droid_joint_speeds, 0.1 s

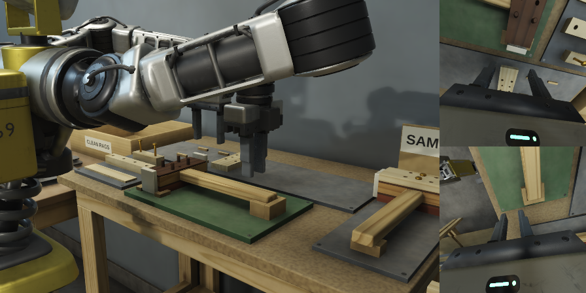R joints 154 72 -146 138 105 -83 147, 288 -277 984, 0 0 -100, 100 -2 0, 24. L joints 106 10 -105 81 -72 81 -113, 466 3 967, -1 0 -100, -2 100 0, 68. Torso joints 387. Base. Camera -303 -725 1220, 72 65 -26, 67 -75 -1

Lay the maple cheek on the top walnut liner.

[0.00, 0.00, 0.00, 0.00, 0.00, 0.00, 0.00, 0.78, -0.27, -0.43, -0.01, -1.30, 0.00, 0.16, -0.80, 0.38, 0.000, 0.000, 0.000, 0.00]
